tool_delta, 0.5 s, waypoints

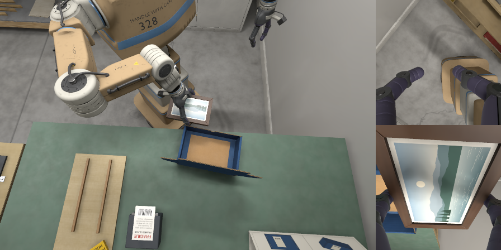R 13 707 293, 33 94 -6, 19 0 98, 119, tips 0 -68 147, 0 68 147. L 313 647 588, 11 98 -18, -75 -3 -66, 39, tips 0 28 146, 0 -28 146. Base. Camera 824, 0 96 29, 100 -1 0

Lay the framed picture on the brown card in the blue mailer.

R408355549500500500485t500519503i500472504 L501500500500500500501t500500500i500500500 B500500500
